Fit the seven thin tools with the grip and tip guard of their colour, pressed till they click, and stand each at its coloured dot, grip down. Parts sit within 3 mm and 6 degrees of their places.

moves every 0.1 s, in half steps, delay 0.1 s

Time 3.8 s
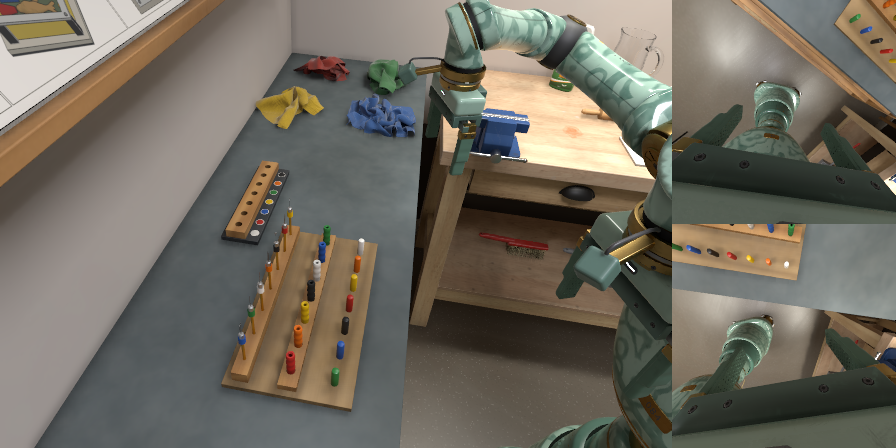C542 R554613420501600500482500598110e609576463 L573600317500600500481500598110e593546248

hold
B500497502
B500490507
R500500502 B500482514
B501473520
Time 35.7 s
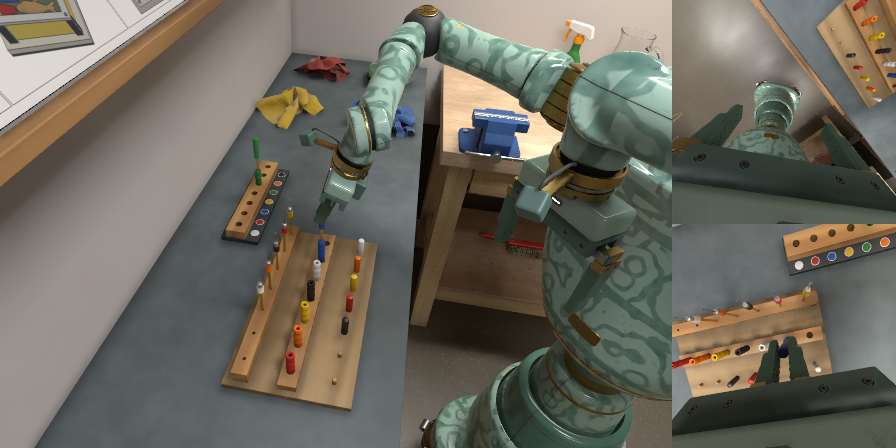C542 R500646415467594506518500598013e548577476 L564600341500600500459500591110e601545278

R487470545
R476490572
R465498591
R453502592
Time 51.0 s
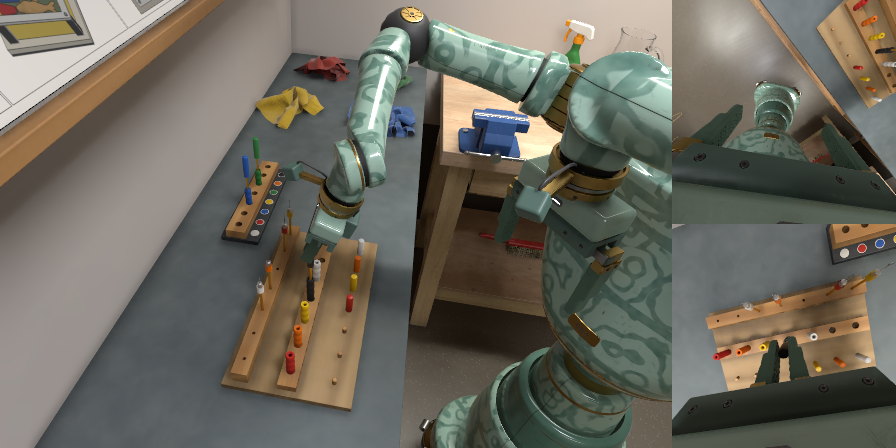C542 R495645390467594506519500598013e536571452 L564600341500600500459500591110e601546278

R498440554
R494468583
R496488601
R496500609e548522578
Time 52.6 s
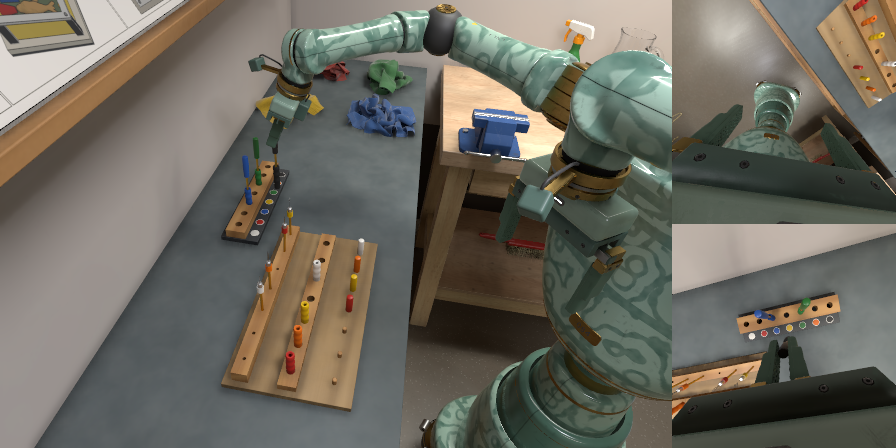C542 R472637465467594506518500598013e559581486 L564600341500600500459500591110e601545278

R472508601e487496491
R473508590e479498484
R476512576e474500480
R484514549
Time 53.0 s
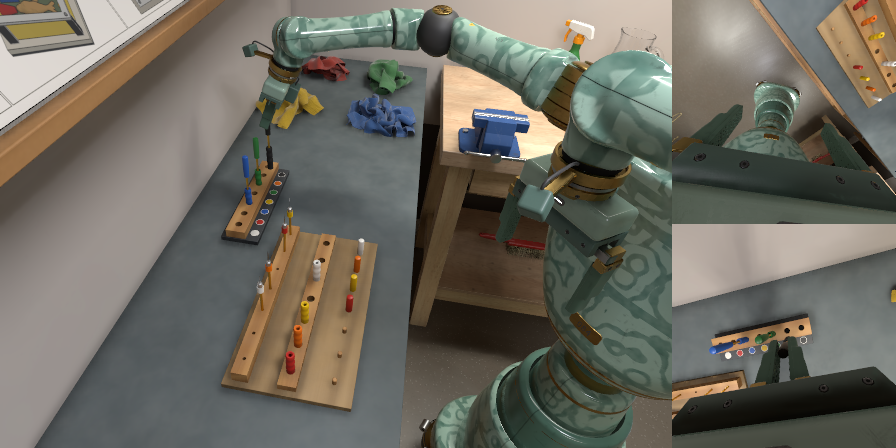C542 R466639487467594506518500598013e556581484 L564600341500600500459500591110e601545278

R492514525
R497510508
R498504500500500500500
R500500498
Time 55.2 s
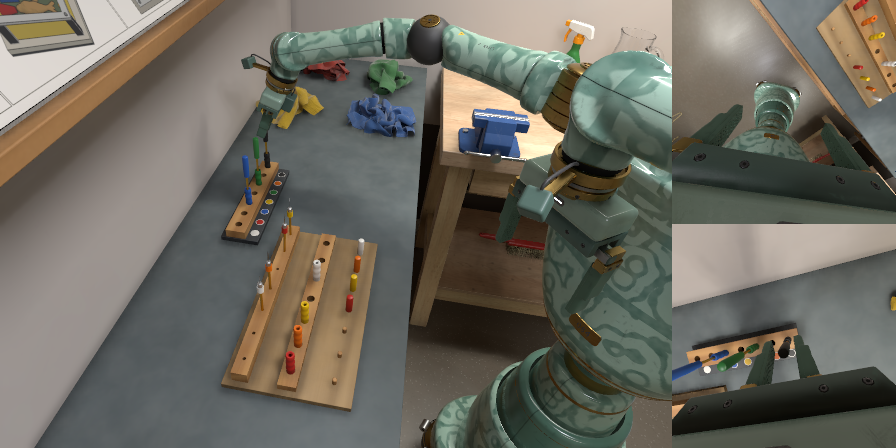C542 R464649495467594506518500598028e552584481 L564600341500600500459500591110e601545278

hold
hold
hold
R512486499
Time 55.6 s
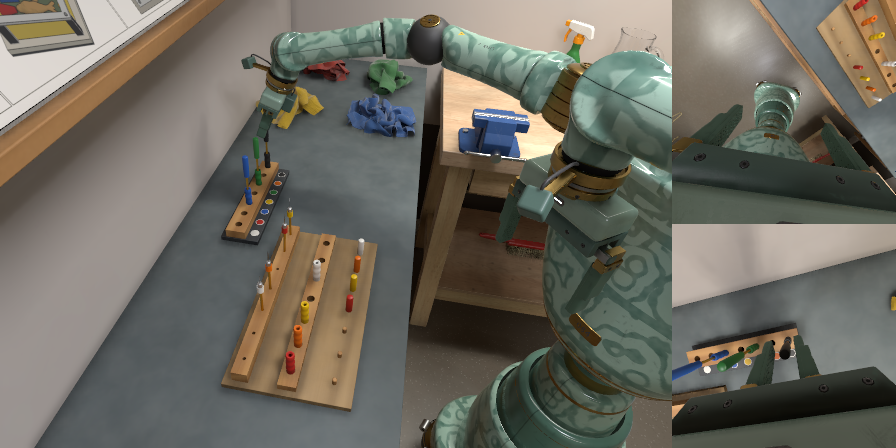C542 R463649495467594506518500598028e552584481 L564600341500600500459500591110e601545278

R524474496
R537464491
R545464482
R541480463
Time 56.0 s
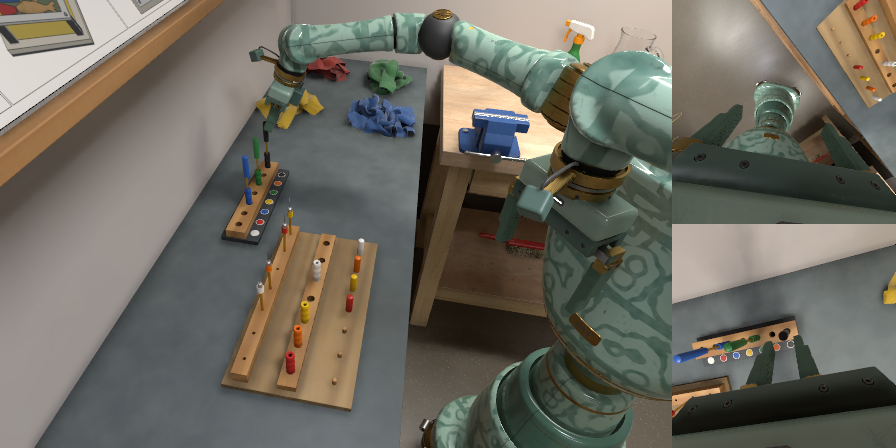C542 R468644493466594506518500598028e558583486 L564600341500600500459500591110e601545278

R535500439
R534512421
R535518411
R537520407
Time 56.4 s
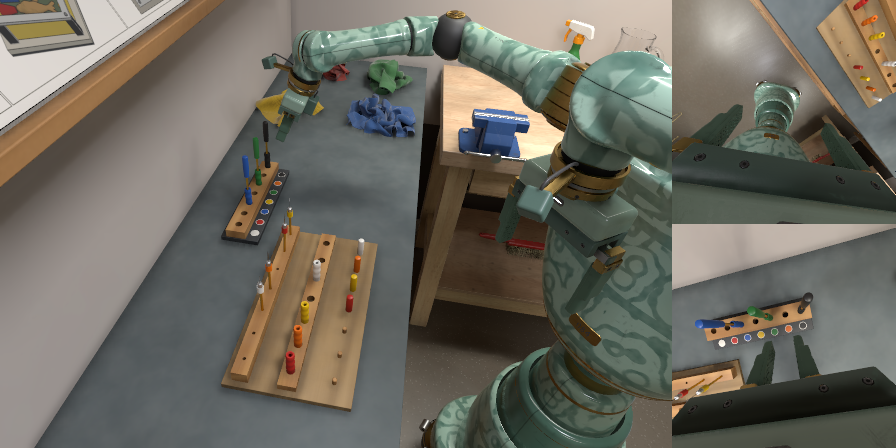C542 R477644479466594506518500598028e566585492 L564600341500600500459500591110e601545278

R537522405
R537522405500500500500
R537522405
R537522405
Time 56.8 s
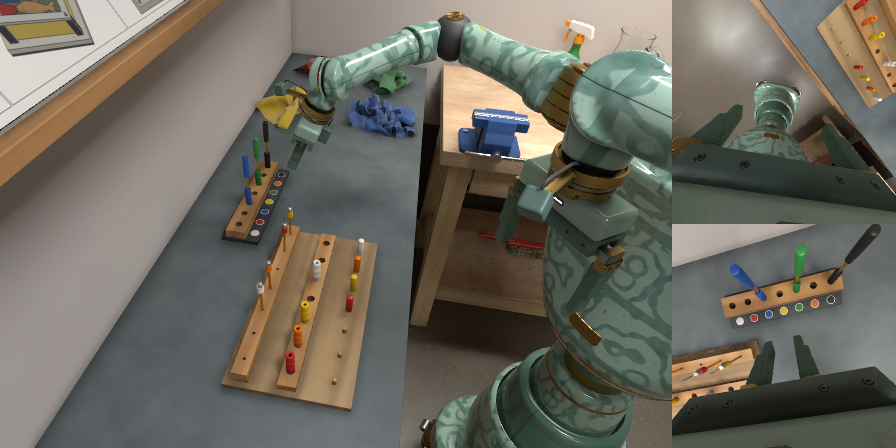C542 R486649458466594507518500598028e566586492 L564600341500600500459500591110e601545278

R537522405e468486480
R537520405e462482475
R537518405
R537520405
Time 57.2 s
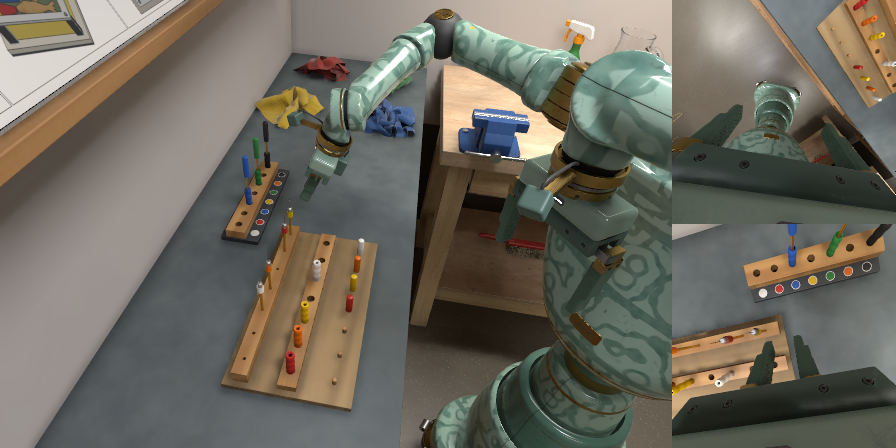C542 R494653437466594507519500598028e560583487 L565600341500600500459500591110e601545278

R537522405
R537522405
R537520405
R539520405e449490432
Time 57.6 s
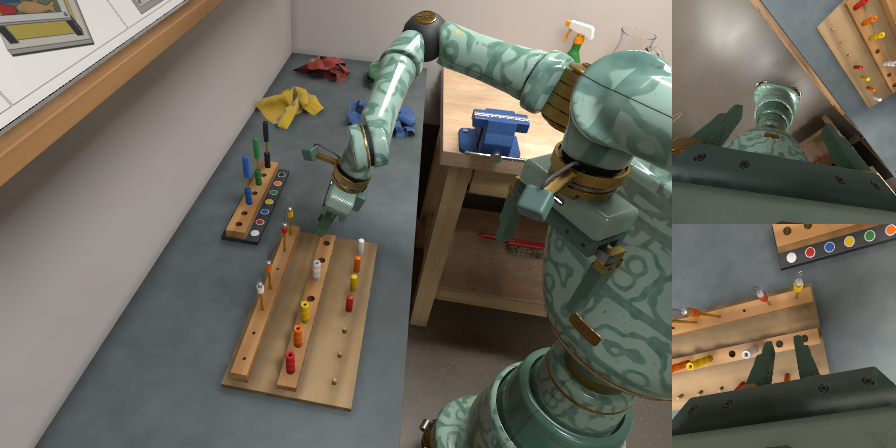C542 R502658416466594507519499598028e549581476 L564600341500600500459500591110e601545278

R539520405498498500500e450490422
R537518407e453494415
R535520411e459500417
R528522428
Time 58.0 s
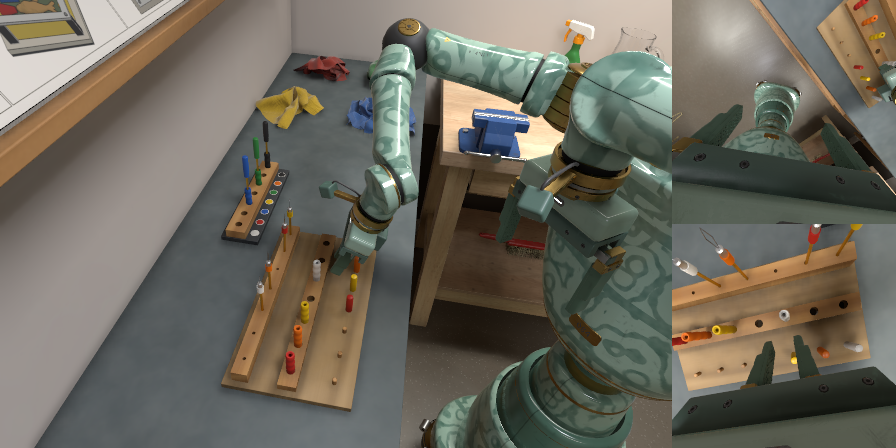C542 R509662398466594507518499598028e537579459 L565600341500600500459500591110e601545278

R520520450498500500500
R512516475
R507512489
R504508496
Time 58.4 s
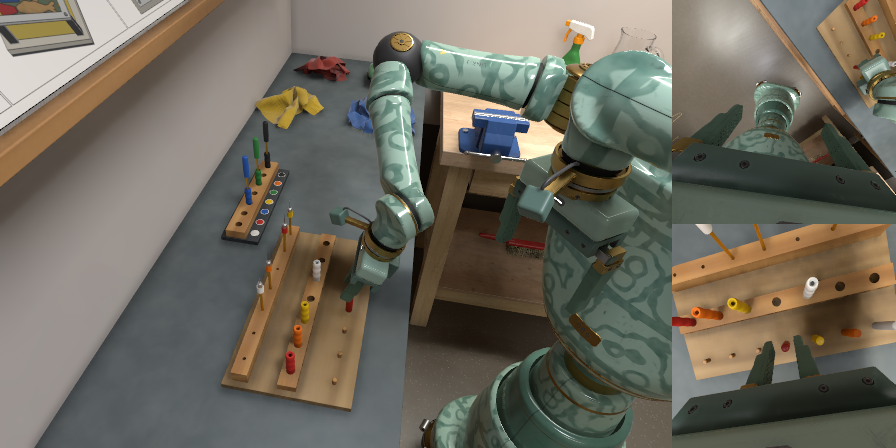C542 R514667387466594507518500598028e533581447 L564600341500600500459500591110e601545278

R500502500
hold
hold
R500504500
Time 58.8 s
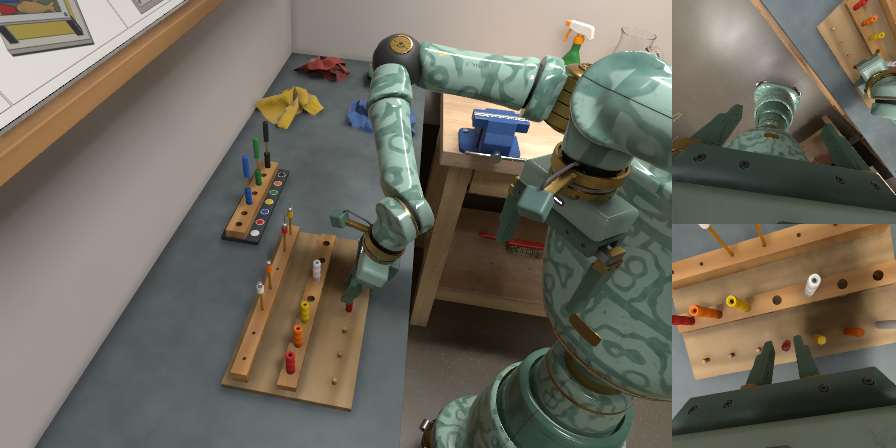C542 R514668386466594506518500598028e532582446 L564600341500600500459500591110e601546278

R500510500
R500526502
R502538502
R502536500
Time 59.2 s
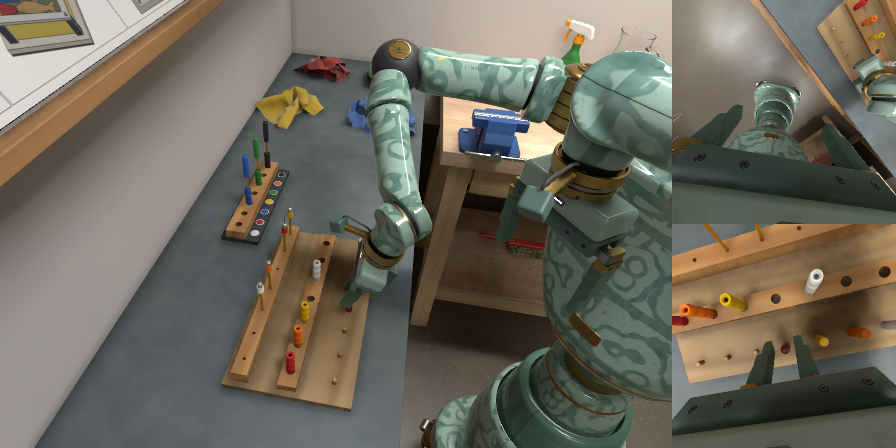C542 R514672387466594506518500598028e532584446 L564600341500600500459500591110e601546278

R502526500
R502514500
hold
hold
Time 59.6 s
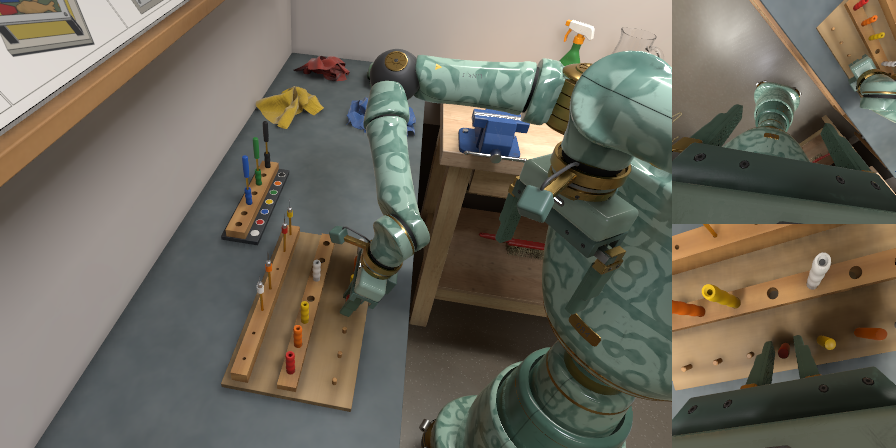C542 R514677386466594506518500598028e532588444 L564600341500600500459500591110e601546278

R500498502500500500472
hold
hold
hold
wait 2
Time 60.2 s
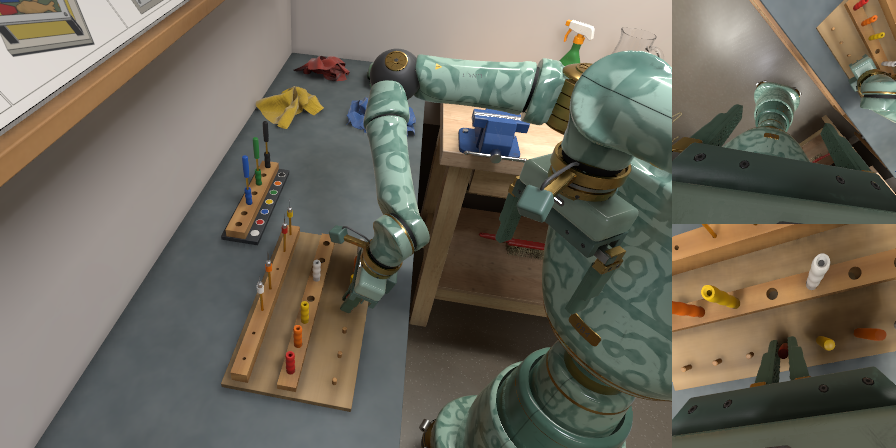C542 R514677387466594506518500598013e532588445 L564600341500600500459500591110e601546278

R500480500
R498462502
R487448515
R470440528
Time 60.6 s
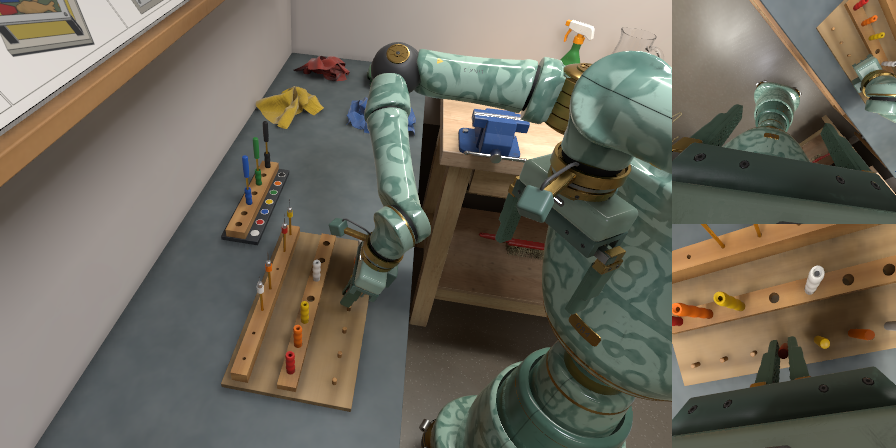C542 R514672387466594506518500598013e532585446 L564600341500600500459500591110e601546278

R453438546
R441438561
R435440565e528474556
R435440565
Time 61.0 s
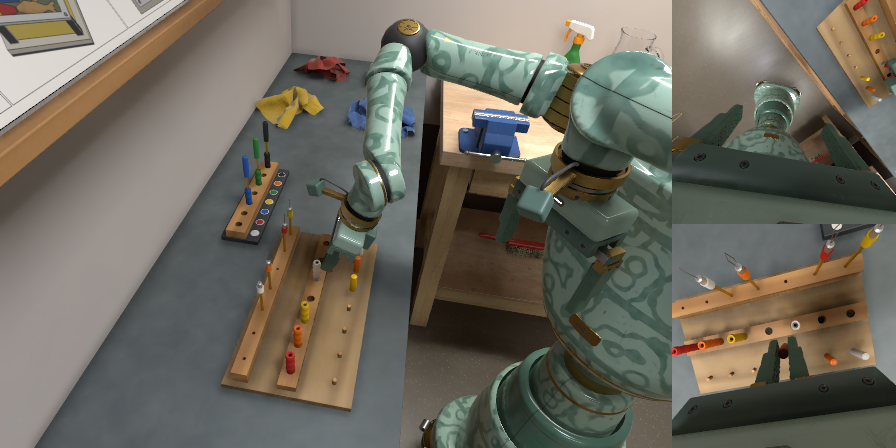C542 R502658398466594506518500598013e537579458 L564600341500600500459500591110e601546278

R437438563
R439442563
R440452559
R448466552
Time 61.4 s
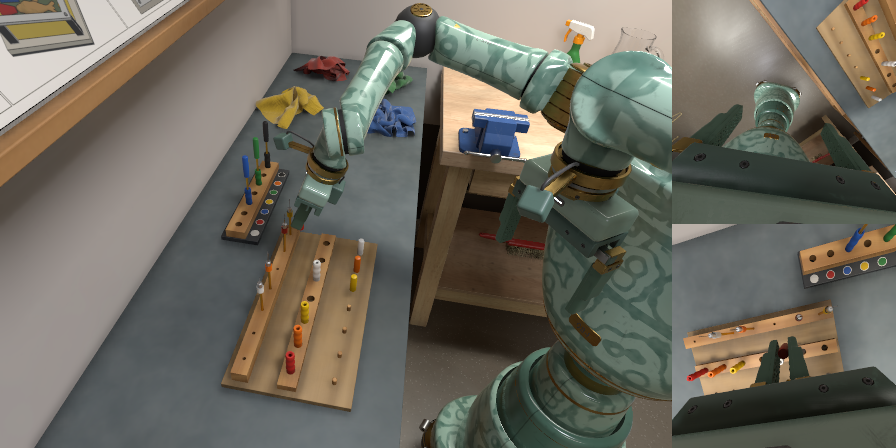C542 R488645412466594506518501598013e543576467 L564600341500600500459500591110e601546278

R465486537
R480504522
R491508509
R498504502
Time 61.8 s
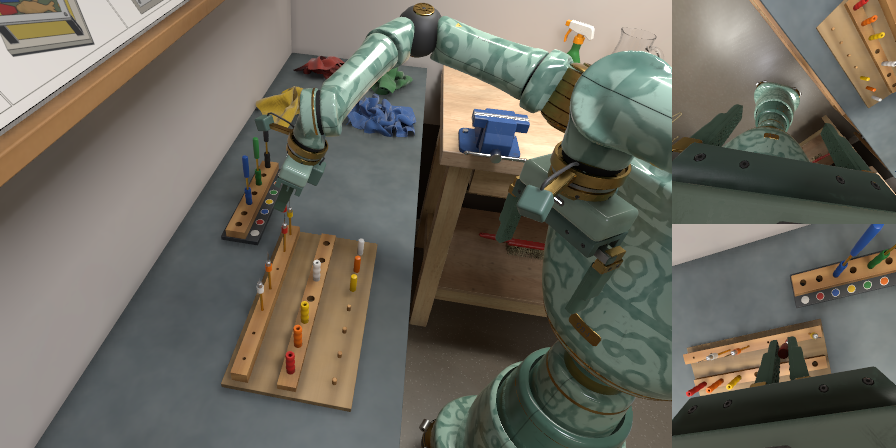C542 R481644419466594506518500598013e544576470 L564600341500600500459500591110e601545278

hold
hold
hold
R504506500
R506516502
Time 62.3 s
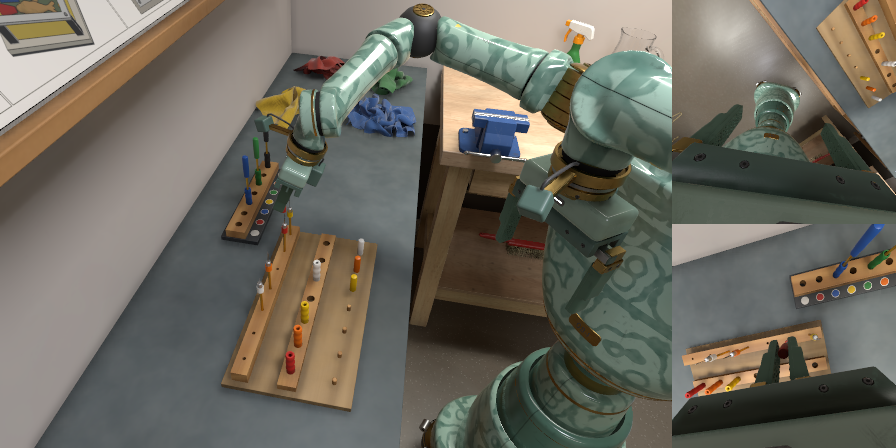C542 R481644419466594506518500598013e544576470 L564600341500600500459500591110e601545278

R504528502
R500538500
R498534498
R498528498
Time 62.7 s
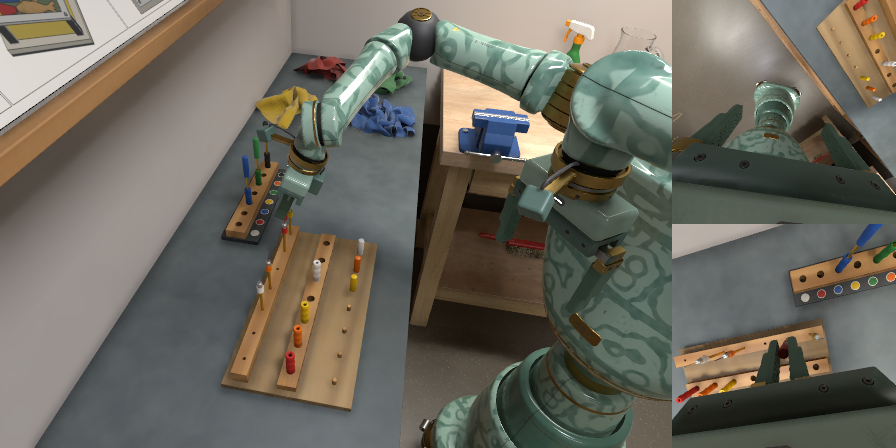C542 R481650419466594506518500598013e544579470 L564600341500600500459500591110e601545278

R500528498500500500500
R500530498
R500522500
hold
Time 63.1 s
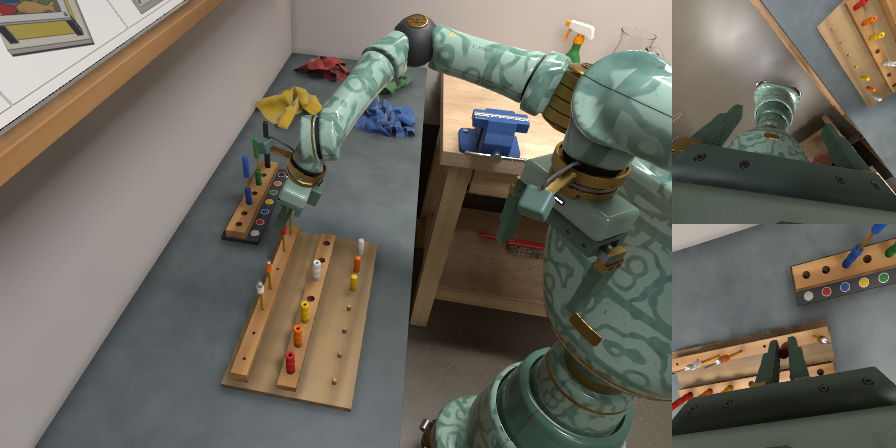C542 R481655418465594506518500598013e542581468 L565600341500600500459500591110e601545278

hold
R500504504e498494496
R502486504
R500456500
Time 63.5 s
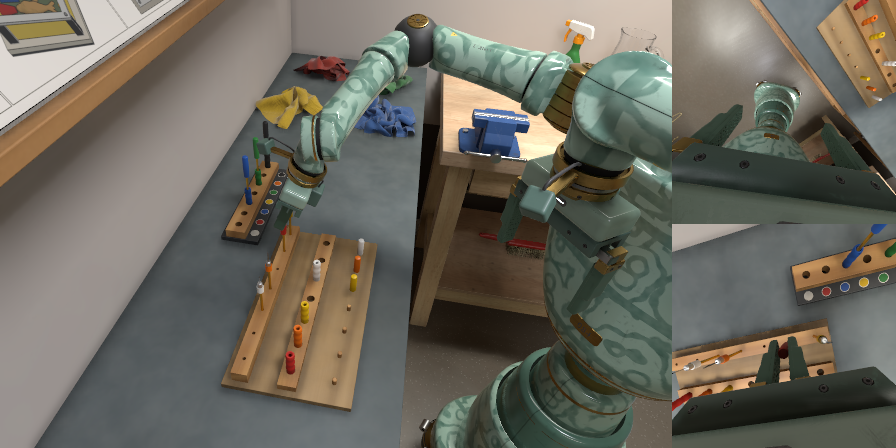C542 R481655418466594506518500598013e542580468 L565600341500600500459500591110e601545278

R502430496
R505436484
R506454469
R506474443
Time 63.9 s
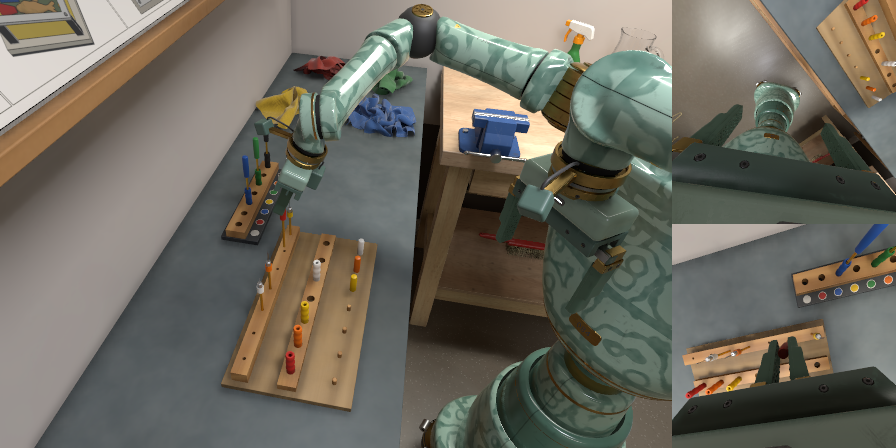C542 R481643417466594506518500598013e543576469 L565600341500600500459500591110e601545278

R508484419
R511488405
R512488401e470478424
R512490401e474478420
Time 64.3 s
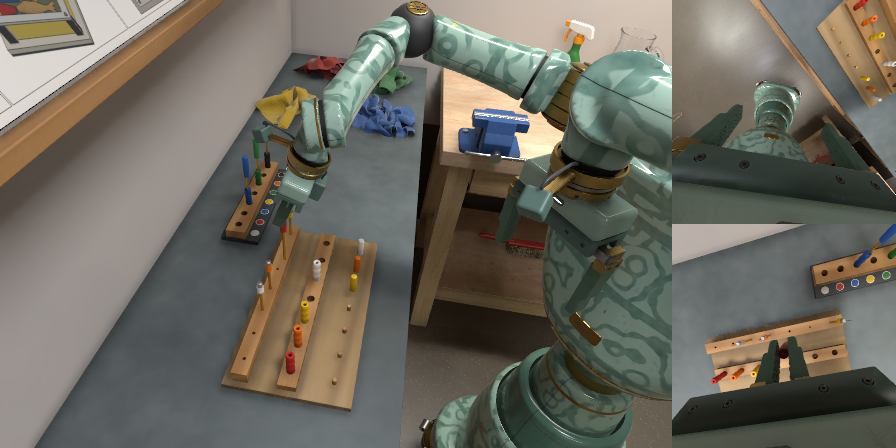C542 R483639401466594507518500598013e538572457 L564600341500600500459500591110e601545278

R512490401e477484418
R512490403e484486419
R512490401
R512488401498500498500
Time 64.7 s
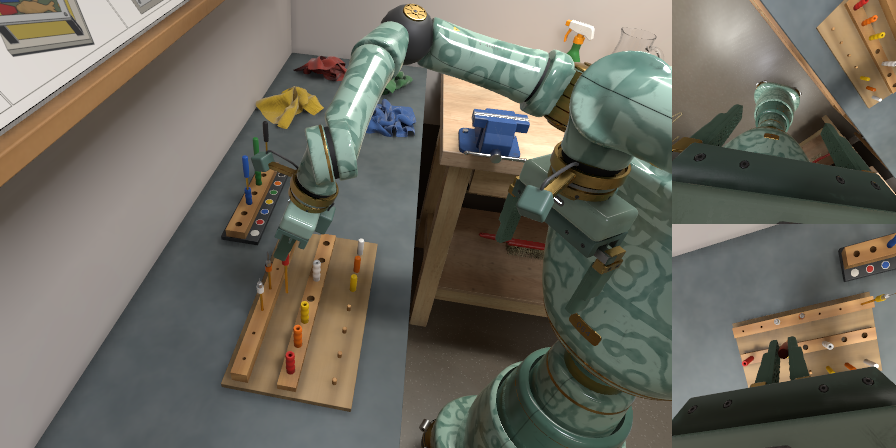C542 R485637379466594507519499598013e533568439 L564600341500600500459500591110e601545278

R512490403
R511494413
R510498427
R506504453
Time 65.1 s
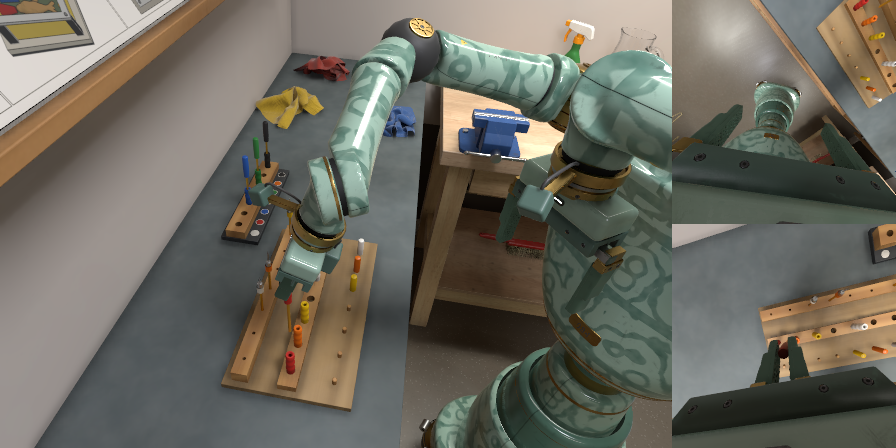C542 R487635358467594507519499598013e532568420 L564600341500600500459500591110e601545278

R504510478
R501510492
hold
R500500500
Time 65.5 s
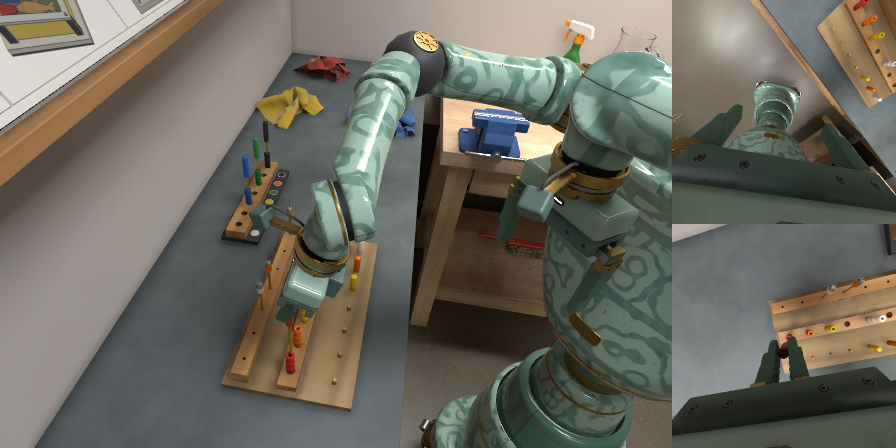C542 R488637351467594507519500598013e532569413 L564600341500600500459500591110e601545278

hold
R502500502
hold
hold
hold
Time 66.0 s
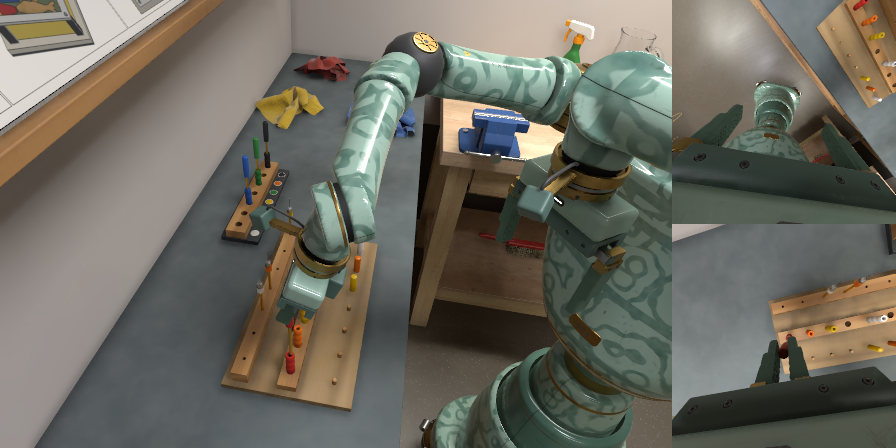C542 R488637351467594506519500598013e532569413 L564600341500600500459500591110e601545278

R498502502
R498506506
R498514506
R500520502
R502530500
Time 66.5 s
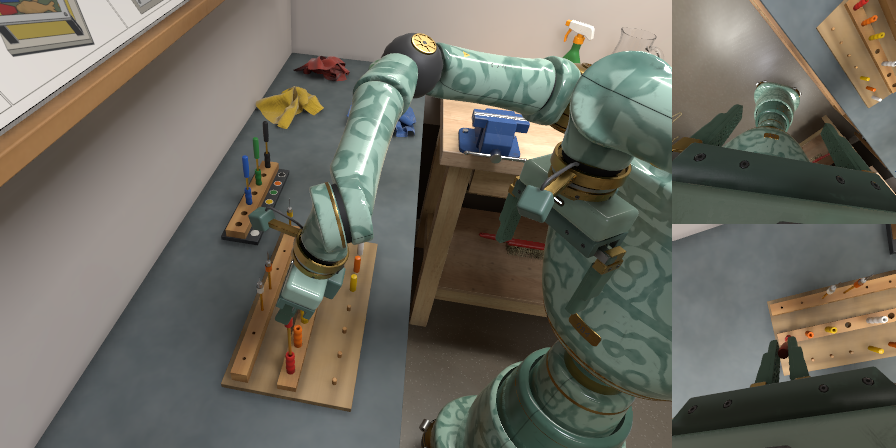C542 R488639352467594506519500598013e532570414 L564600341500600500459500591110e601545278

R502538500
R500538500
R502542502
R500540502
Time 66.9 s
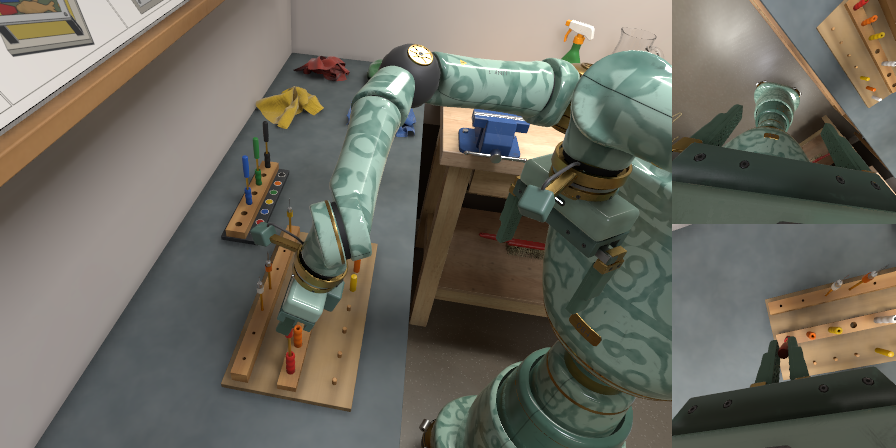C542 R488646352466594506519500598013e531574413 L565600341500600500459500591110e601545278

R498540502
R500526502
hold
hold
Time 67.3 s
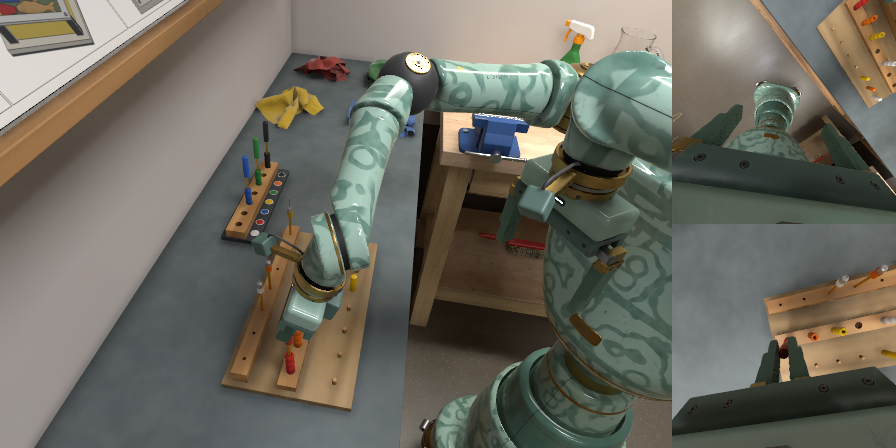C542 R488650352466594506518500598013e531576412 L565600341500600500459500591110e601545278

hold
R498502502
R498482502
R498452502
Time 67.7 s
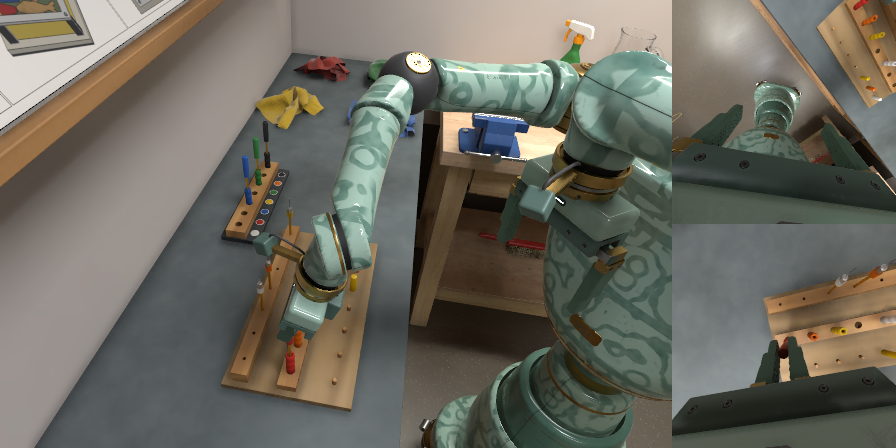C542 R488650352466594506518500598013e531576413 L565600341500600500459500591110e601546278

R498432506
R489446519
R473470534
R450488552e499496532
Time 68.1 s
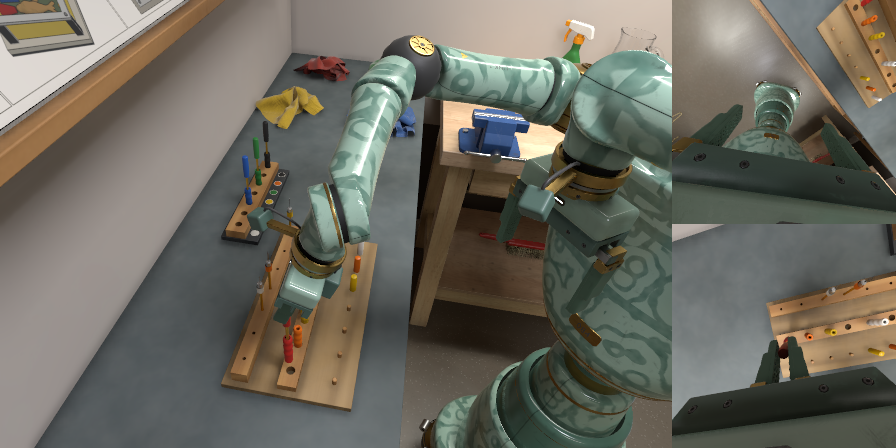C542 R486639354466594506518500598013e531571415 L565600341500600500459500591110e601545278

R435498565
R427500568
R427500570
R438500579
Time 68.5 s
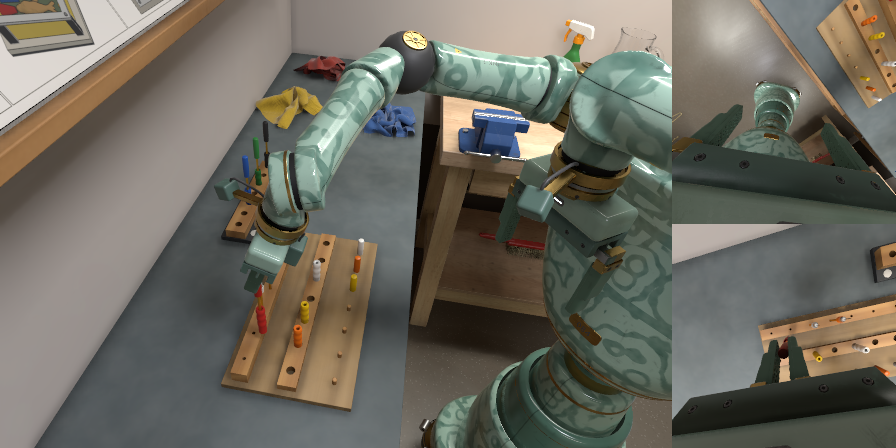C542 R473637367467594506518500598013e531573422 L564600341500600500459500591110e601545278

R453500590
R470500599
R484500604
R490498603
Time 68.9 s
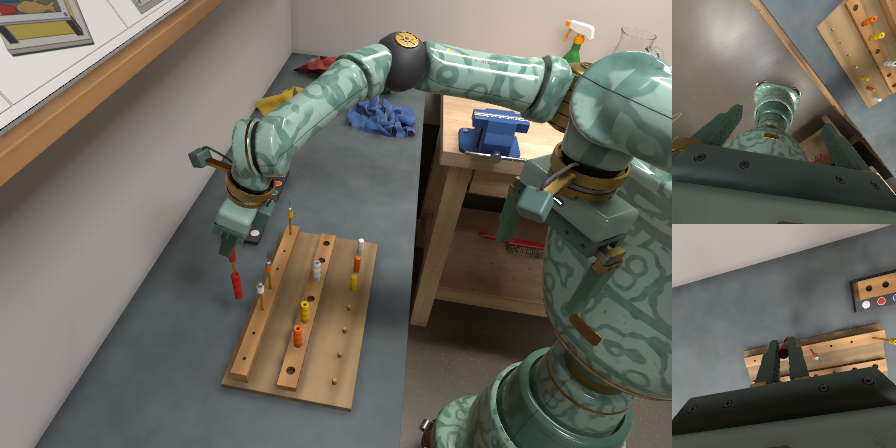C542 R462638386467594506518500598013e530576433 L564600341500600500459500591110e601545278

R490498603e518496571
R490500603
R488500605
R490500605
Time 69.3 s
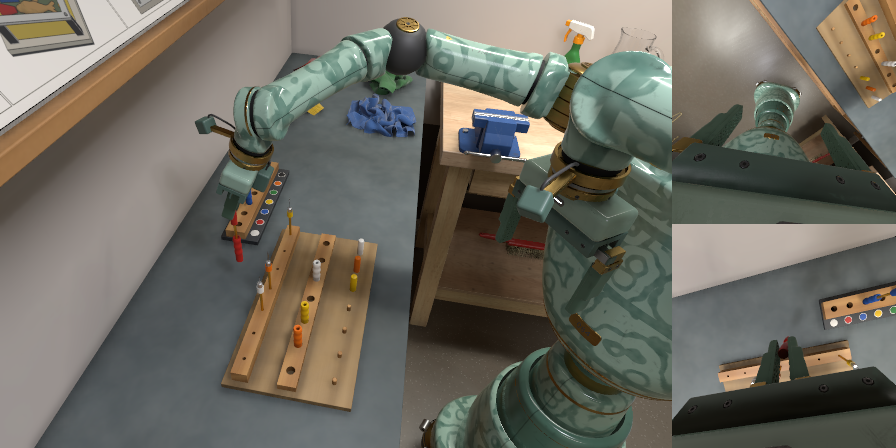C542 R459638409467594506518500598013e534576450 L564600341500600500459500591110e601545278

R490500605
R490500605502500502500
R490502601
R491504587
